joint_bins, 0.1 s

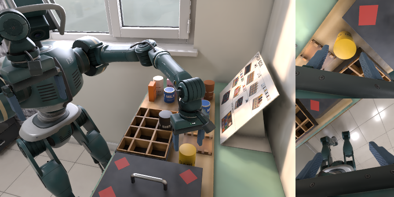R joints 143 44 -102 114 -46 98 -111, 313 -161 342, 0 0 -100, 0 -100 0, 110. L joints 101 9 -109 45 -70 85 -6, 618 112 137, 1 -1 -100, -63 -78 0, 73. Torso joints 351. Base. Camera 832 -353 638, -53 66 -53, 80 60 -5

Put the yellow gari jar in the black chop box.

128 128 128 128 128 128 128 255 125 129 127 130 127 124 129 170 128 128 128 128
